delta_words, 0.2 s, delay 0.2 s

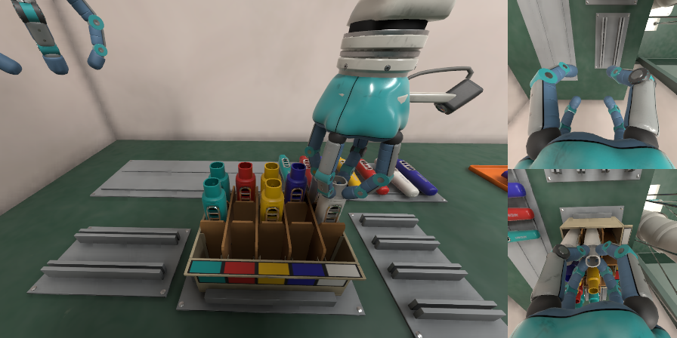R 105 145 182, 0 100 -1, -74 -1 -67, 16, tips 0 -14 122, 15 0 122, 0 15 123, -14 0 122. L -235 13 249, 0 100 0, 69 0 -72, 58, tips 0 35 123, 36 0 123, 0 -36 123, -36 0 123. Base. Head 0 34. Camera 302, 0 56 83, 100 0 0

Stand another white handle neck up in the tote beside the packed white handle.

R down 9 tipaway 0 close 14t500501499i497500498m500498498r503500498 L right 0 open 1i500500500m500500500r500500500
